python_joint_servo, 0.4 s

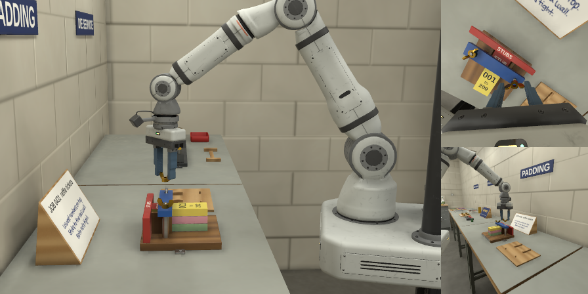R joints -5 25 103 1 52 -50, 578 52 152, 1 1 -100, 82 -57 0, 43. Torso joints 513. Base. Camera 187 1342 502, 18 -96 -20, -98 -19 1
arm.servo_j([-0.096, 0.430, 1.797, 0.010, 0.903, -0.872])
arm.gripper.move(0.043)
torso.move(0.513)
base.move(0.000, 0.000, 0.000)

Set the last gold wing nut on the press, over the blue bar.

arm.servo_j([-0.089, 0.439, 1.817, 0.010, 0.874, -0.878])
arm.gripper.move(0.033)
